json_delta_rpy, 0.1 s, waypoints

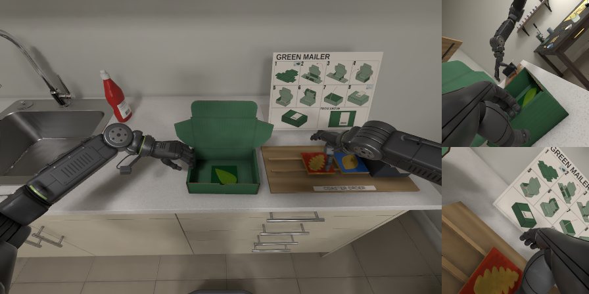R 528 -330 979, 5 0 -100, 100 2 5, 81, tips 13 -23 97, 18 102 97, 3 102 98, -11 102 95, -23 97 79. L 475 114 977, 6 -38 -92, 0 92 -38, 28, tips 12 -19 105, 17 -60 105, 3 -59 105, -10 -60 102, -23 -62 92. Base. Head 0 48. Camera 131 -1 1448, 67 0 -74, 0 -100 0

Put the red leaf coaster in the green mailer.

{"right": {"position": {"x": 0.8, "y": 1.6, "z": 0.0}, "thumb": {"thumb_x": 0.0, "thumb_y": -0.2, "thumb_z": -0.1}, "middle": {"middle_x": 0.0, "middle_y": 0.1, "middle_z": 0.0}, "ring": {"ring_x": 0.0, "ring_y": -0.1, "ring_z": 0.1}, "little": {"little_x": -0.3, "little_y": 1.8, "little_z": -0.9}}, "left": {"position": {"x": -0.2, "y": 0.8, "z": -4.3}, "rotation": {"roll": 0.4, "pitch": 0.0, "yaw": 0.0}, "grip": 0.32, "index": {"index_x": -0.2, "index_y": 1.9, "index_z": -0.2}, "middle": {"middle_x": 0.1, "middle_y": 3.5, "middle_z": 0.0}, "ring": {"ring_x": 0.0, "ring_y": 0.1, "ring_z": 0.0}, "little": {"little_x": 0.0, "little_y": -0.6, "little_z": 0.0}}, "base": {"forward": 0.6, "left": -0.7, "turn_left": 0.0}}
